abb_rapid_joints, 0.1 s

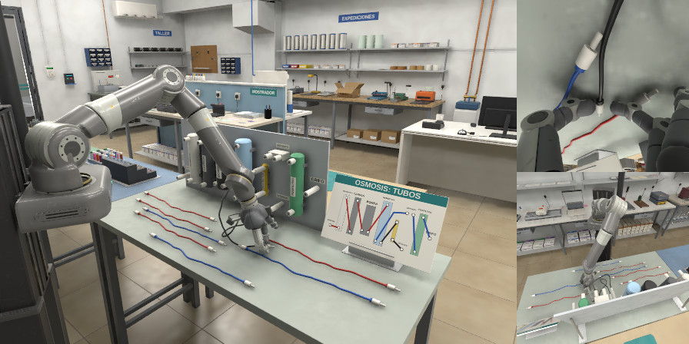R joints -37 66 -35 103 -84 -21 60, 655 48 6, 31 -10 -94, 45 89 6, 22, tips 0 -24 158, 30 119 162, 0 22 160, -30 119 162. Torso joints 927. Base. Camera 232 -1011 670, 33 89 -31, 94 -35 -1
MoveAbsJ [-36.8,65.9,-34.5,103.0,-84.4,-21.1,59.9], vmax, fine, tool0;
g_MoveTo 22.2;
Set_thumb [0.0,-23.9,157.6];
Set_index [30.3,118.9,161.6];
Set_middle [0.0,21.6,159.7];
Set_ring [-30.3,118.8,162.1];
Set_torso [927.4];
Set_base [0.0,0.0,0.0];

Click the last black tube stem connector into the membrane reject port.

MoveAbsJ [-38.3,67.3,-35.5,102.1,-88.2,-20.8,64.7], vmax, fine, tool0;
g_MoveTo 23.1;
Set_thumb [0.0,-24.7,158.0];
Set_index [30.3,115.4,164.6];
Set_middle [0.0,22.0,160.1];
Set_ring [-30.3,124.3,156.5];
Set_base [0.1,0.0,0.0];
